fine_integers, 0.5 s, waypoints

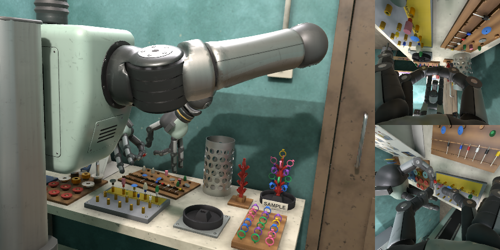R 451 -33 173, 0 63 -77, 8 -77 -63, 16, tips 0 -18 145, 23 103 129, 0 16 146, -23 100 131. L 453 14 125, 2 -70 -71, 100 2 0, 0, tips 0 8 129, 23 -90 139, 0 -4 130, -23 -90 139. Base. Camera -531 -540 500, 91 36 -22, 38 -92 5
45130,-3252,17263,-24529,-967,-393,1617,0,-1759,14467,2303,10253,12891,0,1628,14604,-2303,10016,13138,45342,1354,12538,17450,17815,-7087,0,0,831,12853,2303,-9024,13888,0,-363,13015,-2303,-9027,13859,0,0,0

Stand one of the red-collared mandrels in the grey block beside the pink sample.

45115,-2175,16463,-24465,-998,-397,1698,0,-1754,14474,2303,10200,12945,0,1691,14595,-2303,10308,12861,45043,1330,12489,17496,17806,-7203,21,0,618,12637,2303,-8610,14072,0,-70,12839,-2303,-8595,14080,-4,-13,1
